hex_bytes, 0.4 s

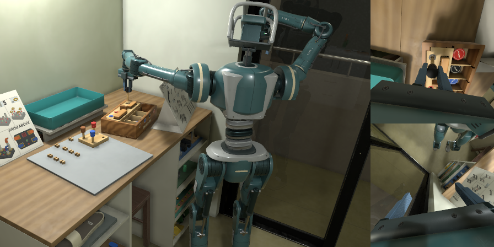R 431 397 1791, -1 100 0, -88 -1 -47, 110. L -297 696 1884, -1 100 0, 89 1 -45, 24. Base. Camera 869, 3 43 90, 100 -7 0

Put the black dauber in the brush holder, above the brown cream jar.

8008008008008008000007F28078347DE815800FFF800800800
